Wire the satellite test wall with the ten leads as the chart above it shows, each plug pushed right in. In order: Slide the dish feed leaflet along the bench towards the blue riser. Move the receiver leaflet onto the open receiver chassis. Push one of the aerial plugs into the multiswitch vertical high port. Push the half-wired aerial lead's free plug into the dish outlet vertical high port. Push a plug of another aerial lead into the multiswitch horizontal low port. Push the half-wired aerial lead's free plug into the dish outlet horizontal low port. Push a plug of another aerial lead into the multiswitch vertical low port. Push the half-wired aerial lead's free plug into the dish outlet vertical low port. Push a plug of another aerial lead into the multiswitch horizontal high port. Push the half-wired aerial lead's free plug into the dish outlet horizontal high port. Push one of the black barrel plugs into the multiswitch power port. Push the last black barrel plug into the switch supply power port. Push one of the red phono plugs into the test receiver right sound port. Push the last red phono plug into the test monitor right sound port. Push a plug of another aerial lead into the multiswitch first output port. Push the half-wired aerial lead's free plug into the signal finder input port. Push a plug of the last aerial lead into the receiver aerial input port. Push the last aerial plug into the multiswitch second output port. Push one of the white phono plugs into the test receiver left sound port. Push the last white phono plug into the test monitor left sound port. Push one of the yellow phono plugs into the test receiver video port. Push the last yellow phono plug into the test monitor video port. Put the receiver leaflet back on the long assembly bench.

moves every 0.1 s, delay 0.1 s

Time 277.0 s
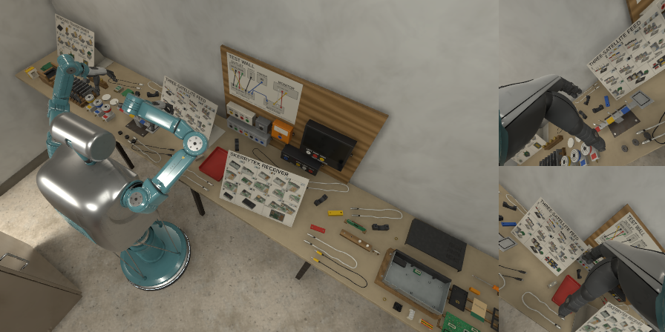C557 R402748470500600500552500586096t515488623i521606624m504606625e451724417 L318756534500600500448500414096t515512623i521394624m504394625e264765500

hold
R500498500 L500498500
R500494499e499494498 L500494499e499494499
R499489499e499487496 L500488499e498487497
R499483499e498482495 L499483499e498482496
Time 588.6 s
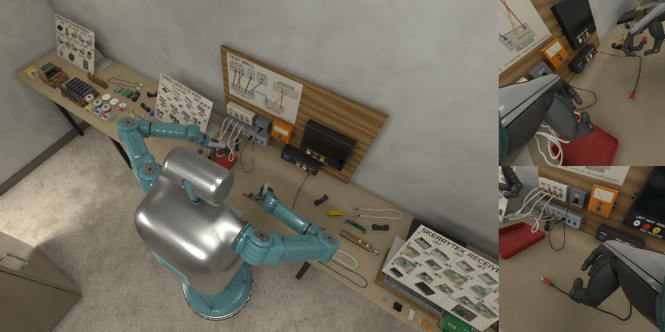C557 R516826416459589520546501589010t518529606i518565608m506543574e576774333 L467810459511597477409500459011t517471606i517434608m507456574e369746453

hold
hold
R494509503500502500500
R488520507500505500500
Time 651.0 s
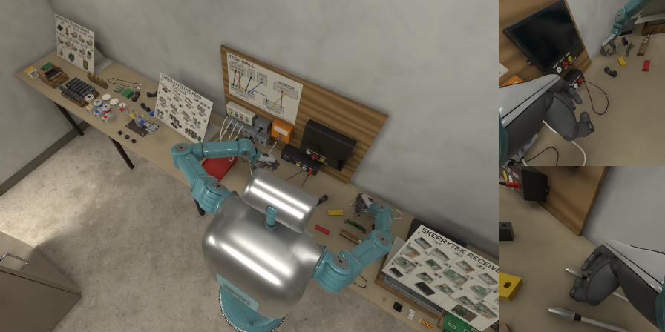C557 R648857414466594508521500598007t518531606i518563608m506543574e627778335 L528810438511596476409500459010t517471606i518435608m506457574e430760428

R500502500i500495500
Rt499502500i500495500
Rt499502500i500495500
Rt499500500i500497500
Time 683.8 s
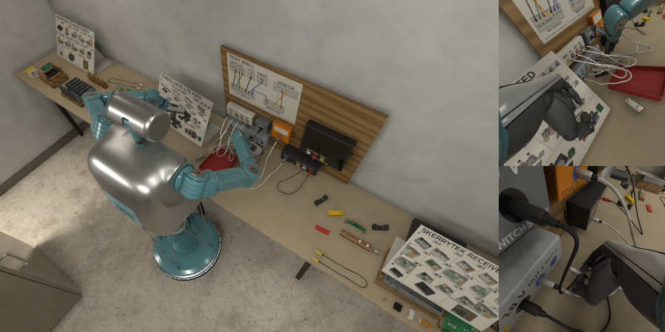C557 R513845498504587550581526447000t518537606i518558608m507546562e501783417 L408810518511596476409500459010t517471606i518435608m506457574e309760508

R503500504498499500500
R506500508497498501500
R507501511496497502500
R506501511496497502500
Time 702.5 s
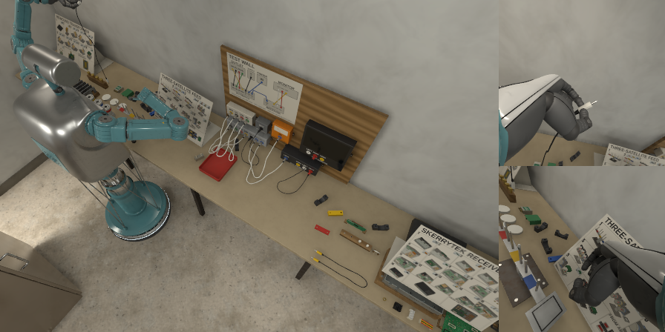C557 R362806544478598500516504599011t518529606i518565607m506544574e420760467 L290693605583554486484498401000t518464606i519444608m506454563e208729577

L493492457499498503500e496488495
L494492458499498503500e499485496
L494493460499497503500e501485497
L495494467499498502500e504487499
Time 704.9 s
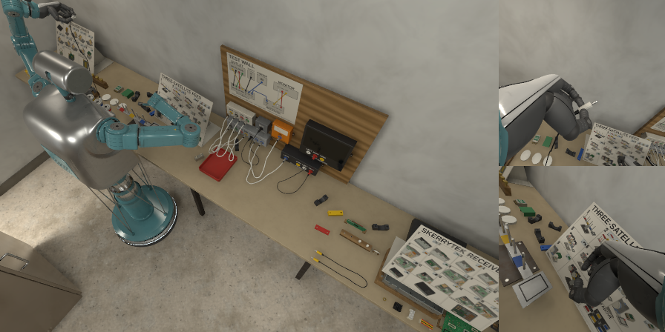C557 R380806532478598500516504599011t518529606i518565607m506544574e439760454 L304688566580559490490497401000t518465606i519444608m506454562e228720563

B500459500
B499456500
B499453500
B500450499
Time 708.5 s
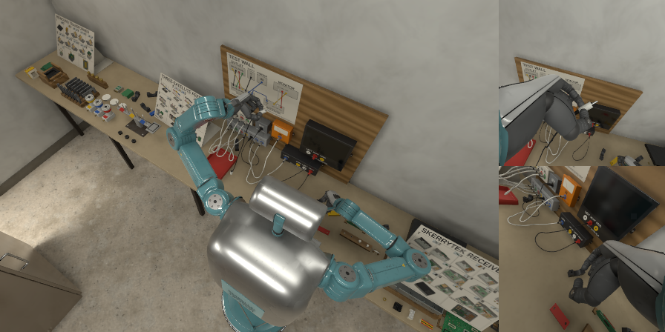C557 R593806388478598500518504598011t518529606i518565607m506544574e649760310 L517688423580559489488497401000t518465606i519444608m506454562e439720422

B500449500
B500452500
B500455500
B500458499
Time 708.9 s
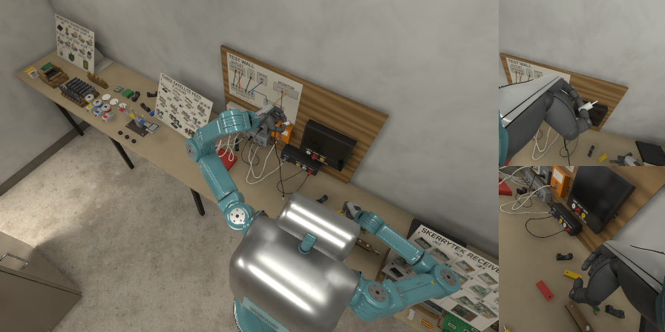C557 R612806375478598500518504598011t518529606i518565607m506544574e668760297 L536688410580559489488497401000t518465606i519444608m506454562e458720409

B500461499
B500464500
B499467500
B499470500
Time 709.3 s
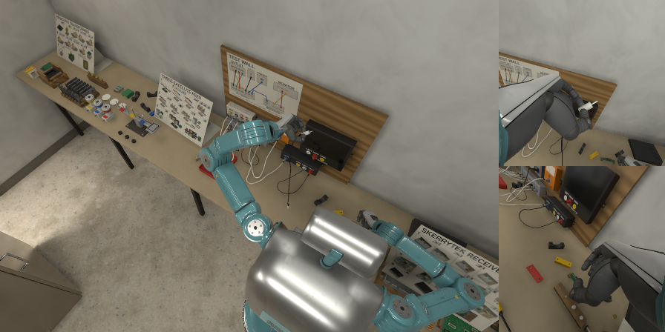C557 R627806365478598500518504598011t518529606i518565607m506544574e683760287 L551688400580559489488497401000t518465606i519444608m506454562e473720399

B500473500
B500477500
B500481500
B500484500
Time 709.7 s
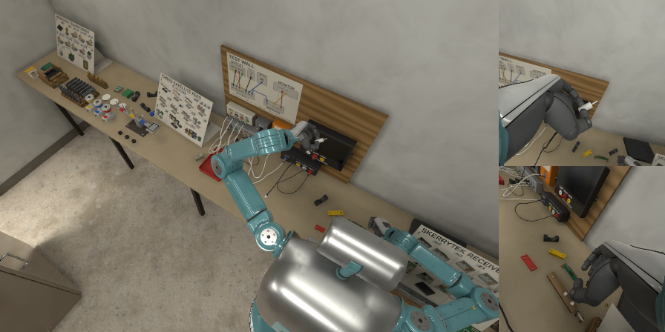C557 R638806357478598500518504598011t518529606i518565607m506544574e695760279 L562688392580559489488497401000t518465606i519444608m506454562e485720391

B500488500
B500491500
B500495500
hold
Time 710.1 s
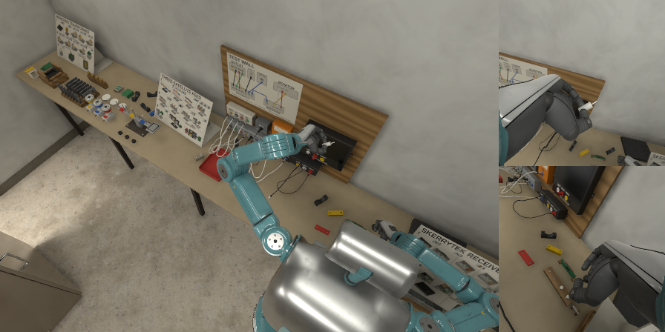C557 R642806355478598500518504598011t518529606i518565607m506544574e698760276 L566688389580559489488497401000t518465606i519444608m506454562e488720389

Lt502492497i502510494m500500501
hold
hold
hold
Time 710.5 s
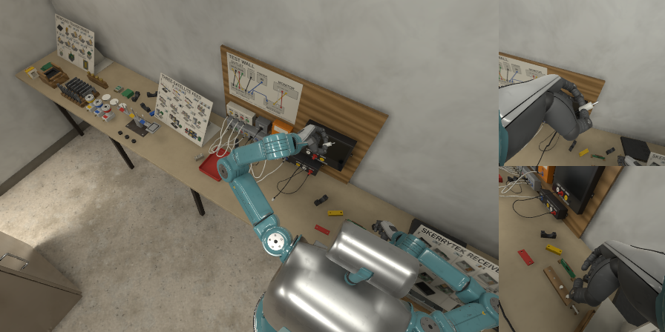C557 R642806355478598500518504598011t518529606i518565607m506544574e698760276 L566688389580559489488497401001t518465607i523445608m506454563e488720389

Lt502490495i497510493
hold
hold
hold
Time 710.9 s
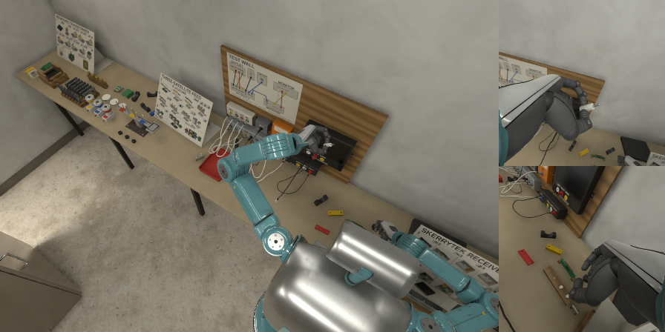C557 R642806355478598500518504598011t518529606i518565607m506544574e698760276 L566688389580559489488497401000t517465607i526446608m506454563e488720389

Lt504490495i495509493
L500503500499500501500
L502510498498500503500
L505521496496501506500t504490495i501509495
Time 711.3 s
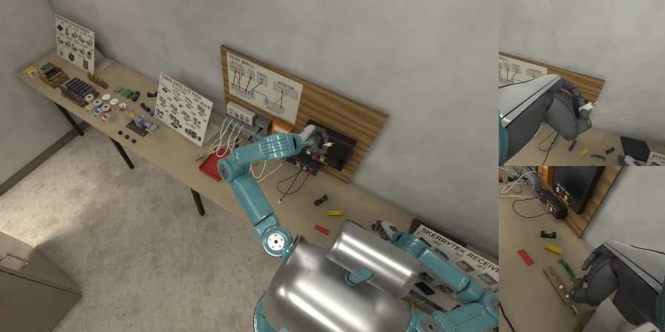C557 R642806355478598500518504598011t518529606i518565607m506544574e698760276 L566689389580559488488496401000t518465607i520445608m506454563e488720389

L508536495493502510500
L509547493491503513500
L510552492489504515500t501490495
L510554493489505516500t500488494i502511493
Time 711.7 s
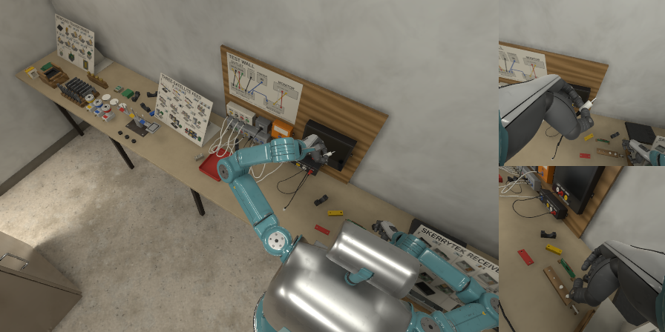C557 R642806355478598500518504598011t518529606i518565607m506544574e698760276 L569703387571568480487485402000t521465606i519445608m506454563e488723389

L510555495490506516500t501486493i503513491
L507555500491506515500t501484491i502515489
L502554508492505515500t502482490i501517487
L497553515494504514500t502481489i503518487
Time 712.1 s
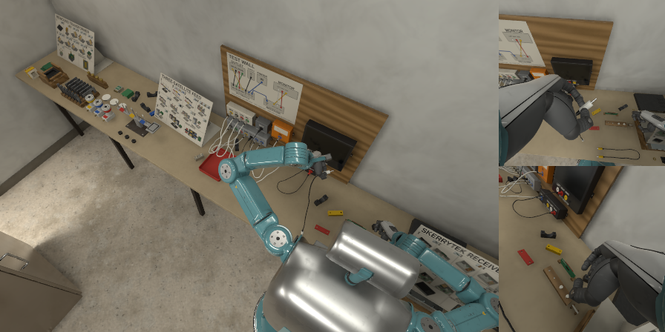C557 R642806355478598500518504598011t518529606i518565607m506544574e698760276 L572728384552578464485467407000t520464606i520445608m506454563e489729391

L493551520496501511500
L488548525497497508500
L481543529497490505500
L476539533498485502500
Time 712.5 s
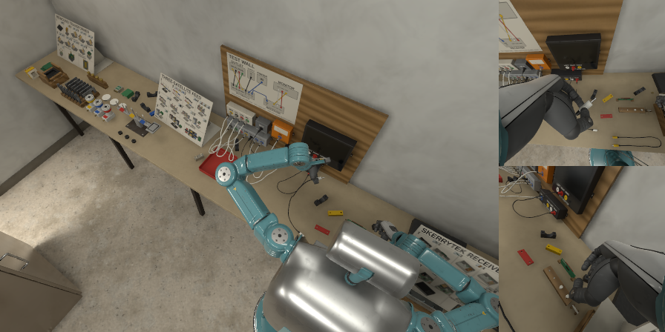C557 R642806355478598500518504598011t518529606i518565607m506544574e698760276 L568752394537582457492457410000t520464606i519445608m506454563e481737387

L474537535499482500500
L474537535500480499500
L474537535501480499500
L475538535502481498500
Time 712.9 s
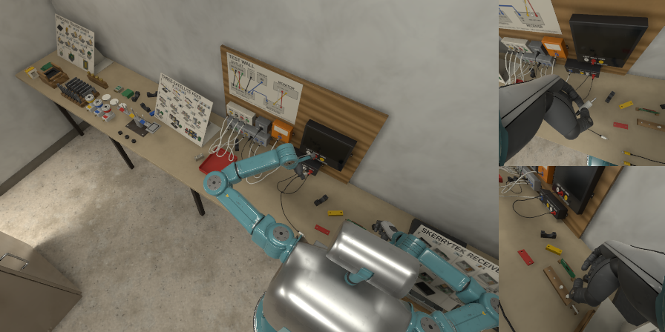C557 R642806355478598500518504598011t518529606i518565607m506544574e698760276 L558767407546581465512455412000t520464606i519445608m506454563e473738379

L478540534505482498500
L481542533508483499500
L484544532510483499500
L486545532510484499500
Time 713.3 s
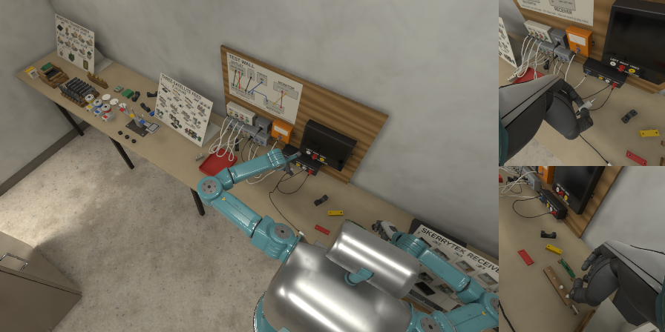C557 R642806355478598500518504598011t518529606i518565607m506544574e698760276 L548787424555582486537461416000t520464606i519445608m506454563e467738372

L488546531509486499500
L492548530506487500500
L498551528500489500500
L505553526494491500500e525523525
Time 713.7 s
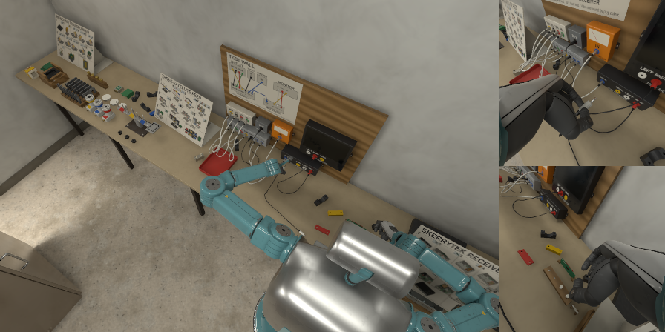C557 R642806355478598500518504598011t518529606i518565607m506544574e698760276 L543805436556582504552469420000t520464606i519445608m506454563e469741375

L511555524489492499500
L516550525488492498500
L519542526490489498500
L522529527494485499500
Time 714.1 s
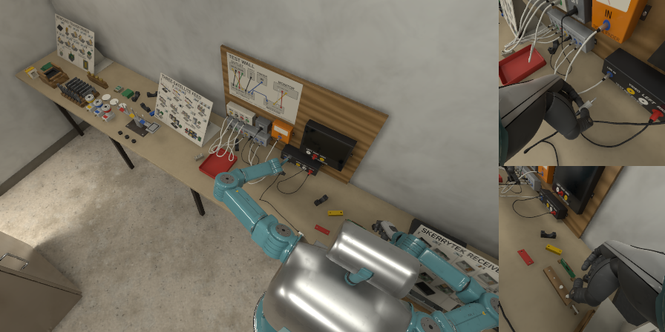C557 R642806355478598500518504598011t518529606i518565607m506544574e698760276 L547830448557582499561456434000t520464606i519445608m506454563e486755388

L525518524497484499500
L527511517500486500500
L526509506501490500500
L525509496501495500500
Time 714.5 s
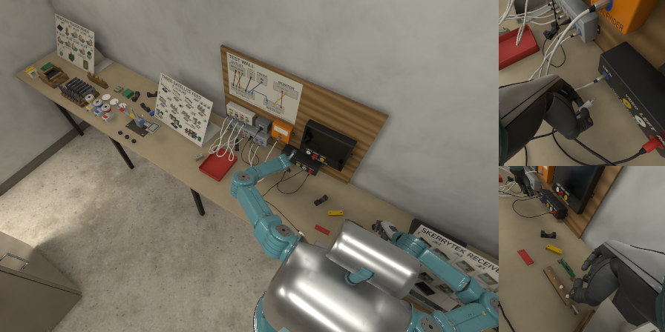C557 R642806355478598500518504598011t518529606i518565607m506544574e698760276 L555837457558581506572453449000t520464606i519445608m506454563e497761393

L524510489t500484491i503516488
L524510487t500489494i503513491m500500499e514505504
L523510487t499492497i502510494
L520508489
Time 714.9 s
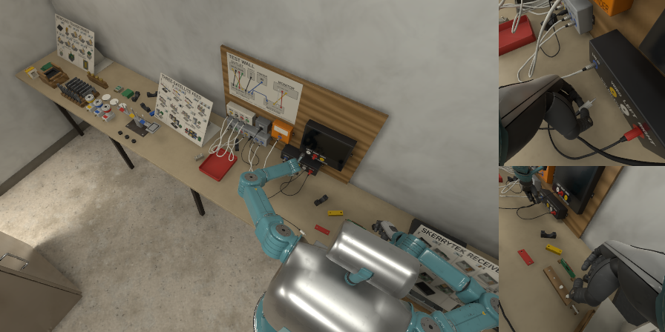C557 R642806355478598500518504598011t518529606i518565607m506544574e698760276 L566842453557581509574453452000t520464606i519445608m506454563e504765394

L514507491t500492496
L508504495t500490494i499510494
hold
hold
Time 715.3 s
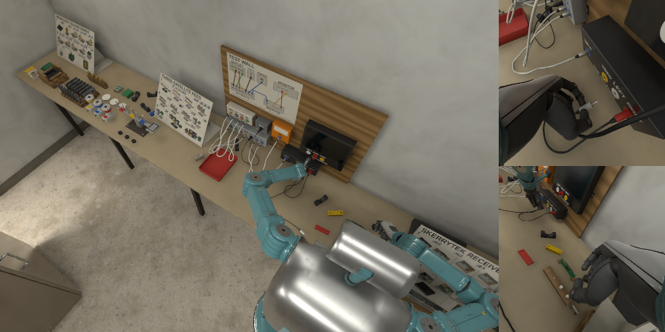C557 R642806355478598500518504598011t518529606i518565607m506544574e698760276 L572845450557581509574453452000t518465606i519445608m506454562e508767395

L500500500
hold
L501500502499501501500
L504500509496503502500
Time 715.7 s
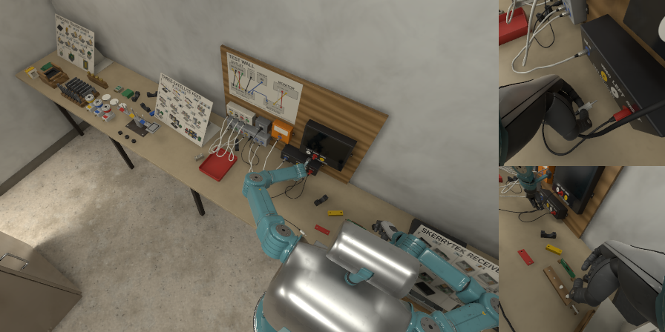C557 R642806355478598500518504598011t518529606i518565607m506544574e698760276 L573845450557582509574454451000t518465606i519445608m506454562e509767395

L507500514494505503500
L509500515494506504500
L508500513495505503500
L504500507
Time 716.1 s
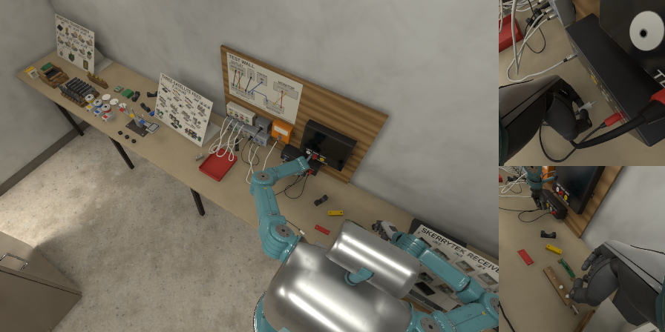C557 R642806355478598500518504598011t518529606i518565607m506544574e698760276 L575845455554584498573453450000t518465606i519445608m506454562e516767397

L501500502500501501500
hold
hold
L501499501
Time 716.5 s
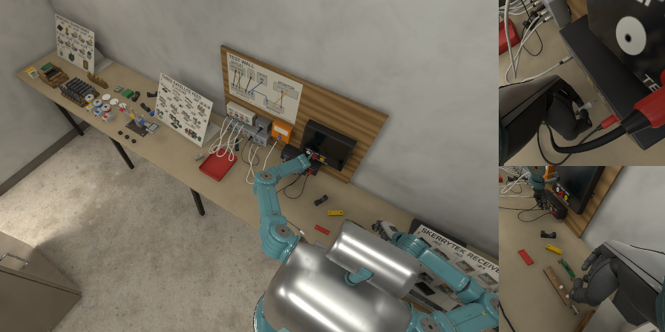C557 R642806355478598500518504598011t518529606i518565607m506544574e698760276 L576845456553585497572453449000t518465606i519445608m506454562e519767397

L501499503
L502499503
L503500503
L503500504
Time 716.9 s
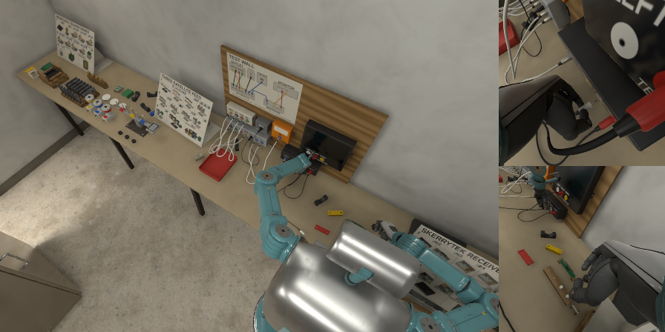C557 R642806355478598500518504598011t518529606i518565607m506544574e698760276 L577845457553585497572453449000t518465606i519445608m506454562e521767397

L503500505
L504499505
L504497504
L503497503t501489495i502511494m500500501
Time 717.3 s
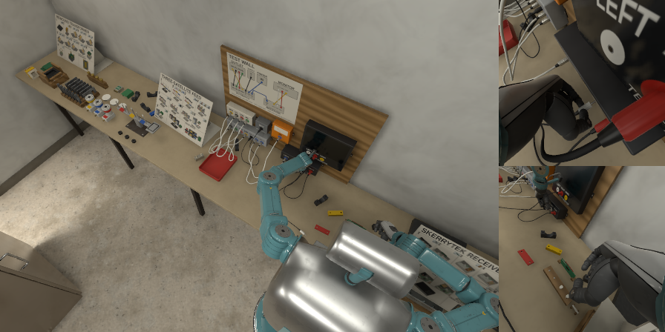C557 R642806355478598500518504598011t518529606i518565607m506544574e698760276 L578844459552585496572453449000t517465606i519445608m506454562e523768397

Lt502487493i503513492
Lt502485492i503514491
Lt503484491i504516489
L503499501t503481489i504519487
L504499502501499499500t503480488i504519486
L506499503502498498500
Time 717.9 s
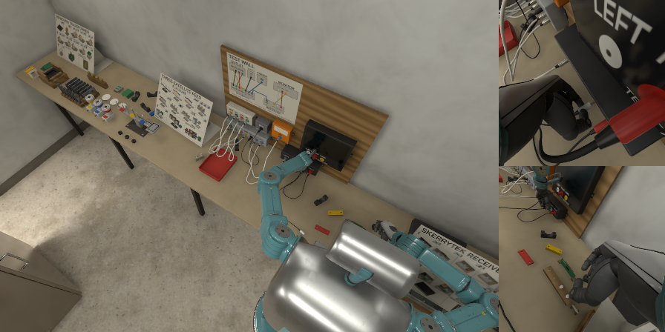C557 R642806355478598500518504598011t518529606i518565607m506544574e698760276 L578844459552585497573453450000t517464606i519444609m506454563e524767397

L506499503
L506498504501499499500
L507497505
L508497505
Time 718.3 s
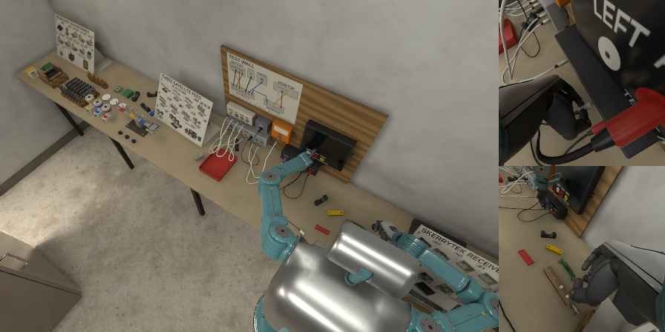C557 R642805355478598500518504598011t518529606i518565607m506544574e698760276 L578844460553585499574453451000t517464606i519444609m506454563e524768397

L508496506
L508496506
L507495506
hold
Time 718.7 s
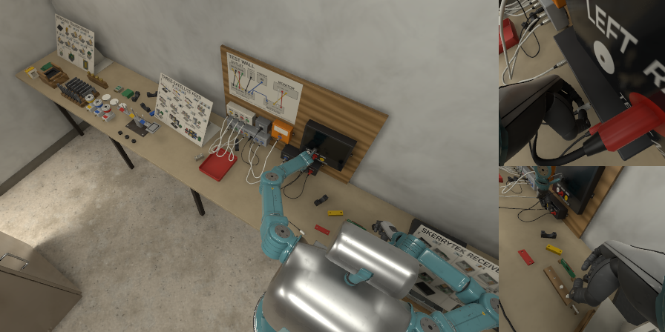C557 R642805355479598500518504598011t518529606i518565607m506544574e698760276 L579844461553585499574453451000t516463606i519444609m506454563e526768397

L506496503
L506497503
hold
hold
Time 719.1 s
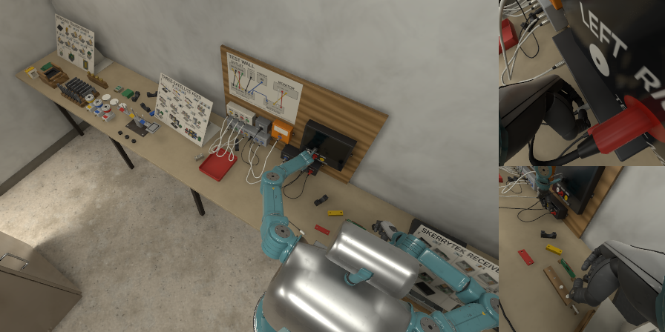C557 R642805355478598500518504598011t518529606i518565607m506544574e698760276 L579844461553585499574453451000t516463606i519444609m506454563e527768397

L506498503
hold
L506498504
L506498505
hold
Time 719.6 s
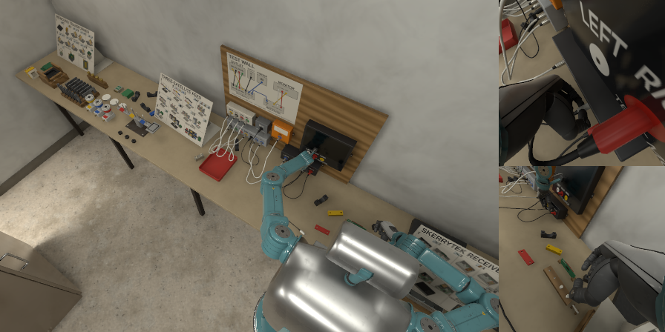C557 R642805354478598500518504598011t518529606i518565607m506544574e698760276 L579844461553585499574453451000t516463606i519444609m506454563e527768397

hold
L504498502
L502499500t505485492i503516490
L501499499t502495498i501506497
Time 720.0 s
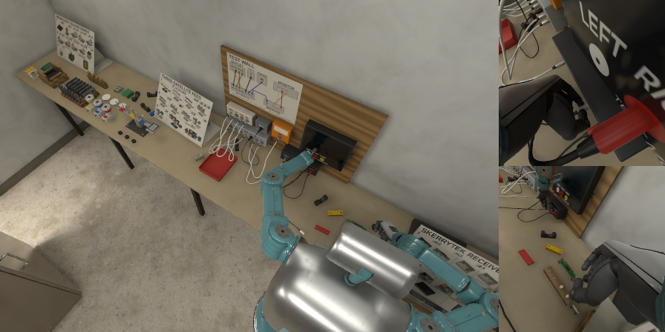C557 R642806355478598500518504598011t518529606i518565607m506544574e698760276 L579844461553585500574453451000t516463606i519444609m506454563e526768397

L500499498t500501500i500499500
L500499498t499501500
L499499498t499502500i500498500
L496496498t499503500i500498499
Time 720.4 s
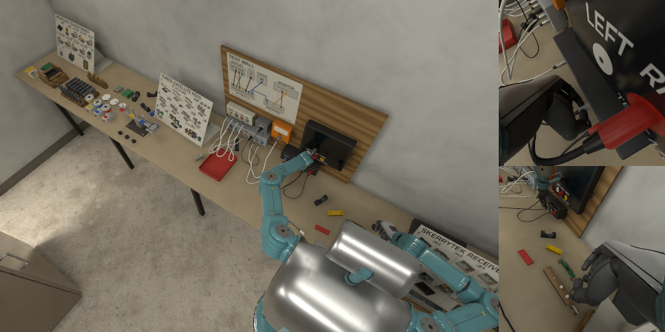C557 R642806355478598500518504598011t518529606i518565607m506544574e698760276 L579844461554584500573453451002t516465607i519442610m506454563e525768397

L491492497t499506500i499494499m500501502
L482486496500502500500t501506501i499492499m500501505e475488502
L472483496500504500500t501503500i499495499m500500506
L461481496500506500500m500500506
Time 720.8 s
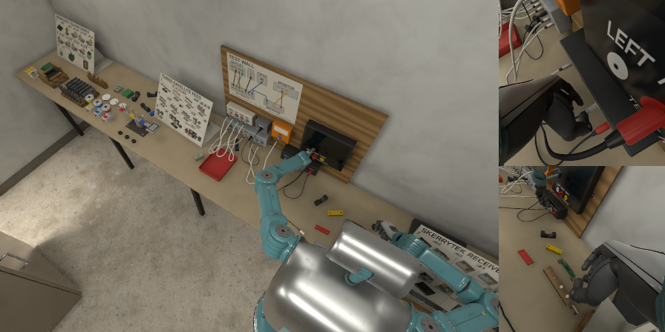C557 R642806355478598500518504598011t518529606i518565607m506544574e698760276 L573839459554584499572453449010t516471607i518435608m506456566e514764398

L455480495499509500500t501500499m500500506
L459479493500512500500m500501505
L470478489501514501500
L492476480503517502500
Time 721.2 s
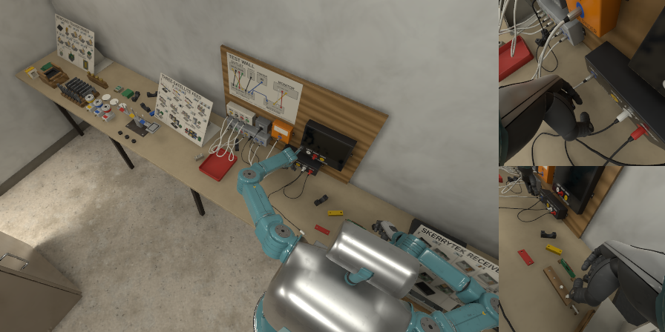C557 R642806355478598500518504598011t518529606i518565607m506544574e698760276 L556831456553585492564454439011t517471606i517435608m506456573e496757394

L513475470506522502500m500500501
L527478461508526502500
L533481455509529502500
L532487451510531500500
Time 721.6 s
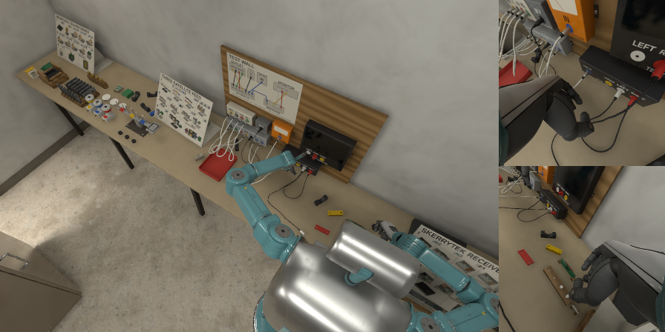C557 R642806355478598500518504598011t518529606i518565607m506544574e698760276 L560822444547587485545462419010t517471606i517435608m506456574e490754391

L527493449510532499500e489495494
L519502447510533497500e487495492
L512508446509534496500
L504517445509533495500
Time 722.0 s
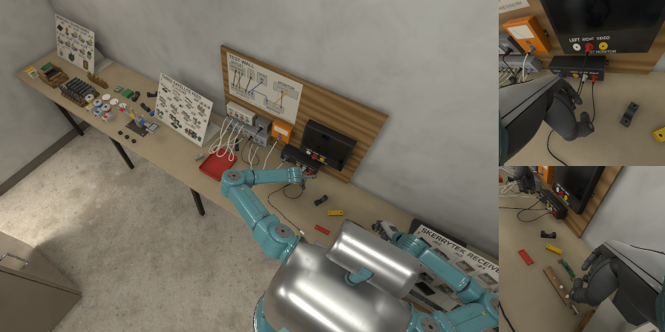C557 R642806355478598500518504598011t518529606i518565607m506544574e698760276 L572819422538590479502477403010t517471606i517435608m506456574e485752388

L498524446508532493500
L491531448507531492500
L486534451506529493500
L485536459504525494500
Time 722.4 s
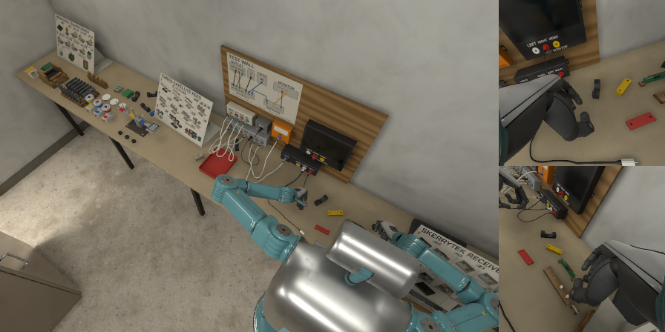C557 R642806355478598500518504598011t518529606i518565607m506544574e698760276 L571830396534590473450493414010t517471606i517435608m506456574e476753381

L487535469502519495500
L491528480501511496500
L495519490500505498500
L498510497
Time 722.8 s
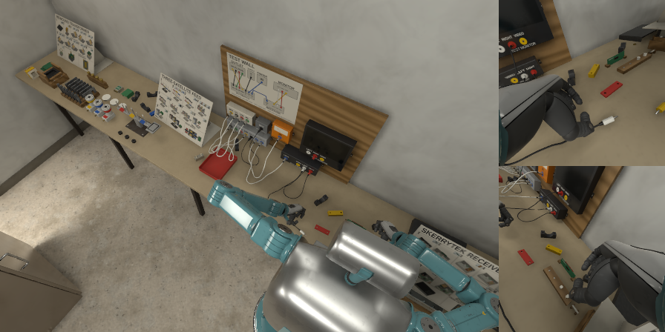C557 R642806355478598500518504598011t518529606i518565607m506544574e698760276 L566842385533589468431500428010t517471606i517435608m506456574e475757379

hold
hold
hold
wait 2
L500500501
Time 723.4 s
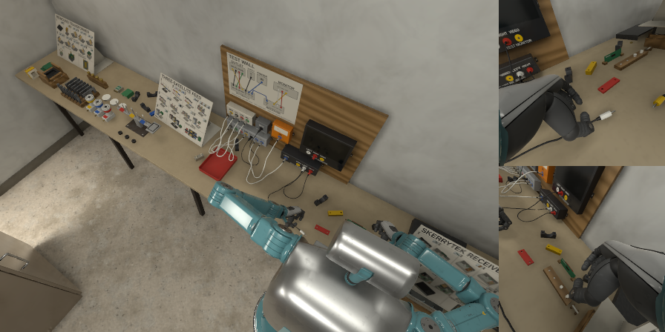C557 R642806355478598500518504598011t518529606i518565607m506544574e698760276 L566845384532589467430500429010t517471606i517435608m506456574e476758379

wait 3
L503504495
L507510490
L511516484501500500500
L512519483
